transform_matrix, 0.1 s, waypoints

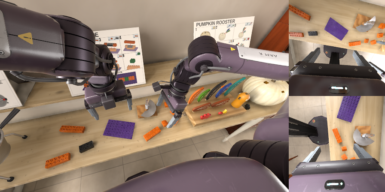R 343 -200 180, -5 28 -96, 99 -7 -8, 110. L 376 0 259, 0 0 -100, 0 -100 0, 110. Base. Camera 127 -29 608, 61 -22 -76, -34 -94 0
right matrix: 0.089 0.995 -0.053 0.343 0.957 -0.071 0.282 -0.200 0.277 -0.075 -0.958 0.180; gripper: 0.110
left matrix: 1.000 0.000 -0.003 0.376 0.000 -1.000 0.003 0.000 -0.003 -0.003 -1.000 0.259; gripper: 0.110
base: 0.000 0.000 0.000

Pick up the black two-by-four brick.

right matrix: 0.019 0.999 -0.049 0.341 0.972 -0.007 0.237 -0.202 0.236 -0.052 -0.970 0.179
left matrix: 1.000 0.000 -0.001 0.375 0.000 -1.000 0.001 -0.001 -0.001 -0.001 -1.000 0.260
base: 0.001 0.001 0.000
